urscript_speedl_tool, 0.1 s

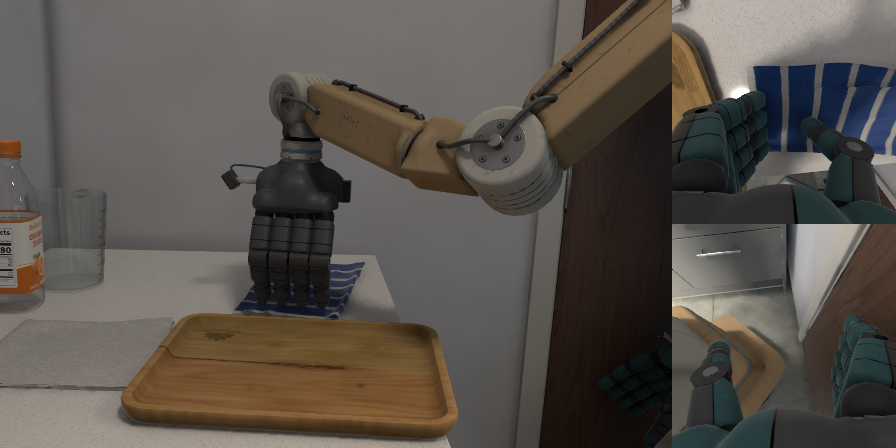R 616 624 1244, -65 75 4, 9 3 100, 156, tips 0 -96 181, 43 93 184, 14 93 184, -14 93 184, -43 93 184. L -47 295 977, -1 100 -2, 13 2 99, 50, tips 0 39 181, 43 -36 184, 14 -36 184, -14 -36 184, -43 -36 184. Camera 1245, 1 21 98, 100 -3 0

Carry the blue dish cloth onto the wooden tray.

speedl(in_tool([0.000, 0.000, 0.000, 0.00, 0.00, 0.00]), a=5) # right
rq_move(0) # right
set_thumb([0.000, 0.000, 0.000]) # right
set_index([0.000, 0.000, 0.000]) # right
set_middle([0.000, 0.000, 0.000]) # right
set_ring([0.000, 0.000, 0.000]) # right
set_little([0.000, 0.000, 0.000]) # right
speedl(in_tool([-0.006, -0.005, 0.025, 0.00, 0.00, 0.00]), a=5) # left
rq_move(174) # left
set_thumb([0.000, 0.000, 0.000]) # left
set_index([0.000, 0.000, 0.000]) # left
set_middle([0.000, 0.000, 0.000]) # left
set_ring([0.000, 0.000, 0.000]) # left
set_little([0.000, 0.000, 0.000]) # left
